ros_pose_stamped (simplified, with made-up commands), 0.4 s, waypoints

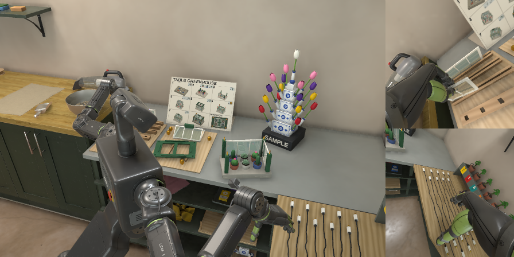R 331 -417 256, 0 0 -100, 100 0 0, 96, tips 15 -12 123, 21 106 124, 4 106 125, -13 107 122, -28 104 102. L 207 780 164, 1 0 -100, -72 -70 -1, 0, tips 15 -38 124, 23 -52 126, 6 -53 125, -10 -40 62, -21 -39 56. Base. Camera -181 -924 1065, 38 76 -53, 89 -45 -1
right_pose: {position: {x: 0.3309, y: -0.4171, z: 0.2557}, orientation: {x: 0.707, y: 0.707, z: -0.001, w: 0.001}}
right_gripper: {position: 0.0960}
right_thumb: {thumb_x: 0.0150, thumb_y: -0.0121, thumb_z: 0.1231}
right_index: {index_x: 0.0211, index_y: 0.1057, index_z: 0.1242}
right_middle: {middle_x: 0.0040, middle_y: 0.1063, middle_z: 0.1253}
right_ring: {ring_x: -0.0125, ring_y: 0.1067, ring_z: 0.1216}
right_little: {little_x: -0.0281, little_y: 0.1044, little_z: 0.1022}
left_pose: {position: {x: 0.2067, y: 0.7805, z: 0.1638}, orientation: {x: -0.921, y: 0.390, z: -0.002, w: 0.003}}
left_gripper: {position: 0.0000}
left_thumb: {thumb_x: 0.0146, thumb_y: -0.0383, thumb_z: 0.1240}
left_index: {index_x: 0.0234, index_y: -0.0521, index_z: 0.1260}
left_middle: {middle_x: 0.0063, middle_y: -0.0533, middle_z: 0.1247}
left_ring: {ring_x: -0.0097, ring_y: -0.0399, ring_z: 0.0624}
left_little: {little_x: -0.0207, little_y: -0.0390, little_z: 0.0559}
base: {forward: 0.0000, left: 0.0000, turn_left: 0.000}

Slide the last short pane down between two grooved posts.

right_pose: {position: {x: 0.3310, y: -0.4172, z: 0.2555}, orientation: {x: 0.707, y: 0.707, z: -0.001, w: 0.000}}
left_pose: {position: {x: 0.2734, y: 0.7157, z: 0.2012}, orientation: {x: -0.887, y: 0.461, z: -0.006, w: 0.005}}
left_gripper: {position: 0.0004}
left_thumb: {thumb_x: 0.0169, thumb_y: -0.0512, thumb_z: 0.1198}
left_index: {index_x: 0.0225, index_y: -0.0453, index_z: 0.1228}
left_middle: {middle_x: 0.0054, middle_y: -0.0466, middle_z: 0.1219}
left_ring: {ring_x: -0.0095, ring_y: -0.0397, ring_z: 0.0579}
left_little: {little_x: -0.0202, little_y: -0.0390, little_z: 0.0533}
